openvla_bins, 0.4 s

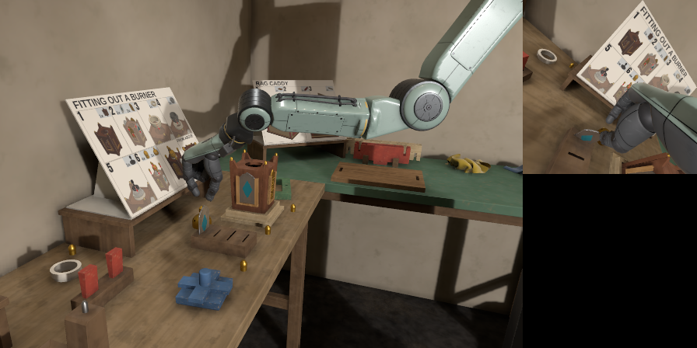R -143 44 928, -5 88 48, -89 -26 38, 8, tips 20 37 148, 21 75 150, 8 53 89, -13 48 80. Base. Camera 455, 2 -95 -30

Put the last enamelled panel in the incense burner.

128 141 132 128 125 127 0 129 138 126 130 119 126 128 128 126 128 128 127 128 128 128
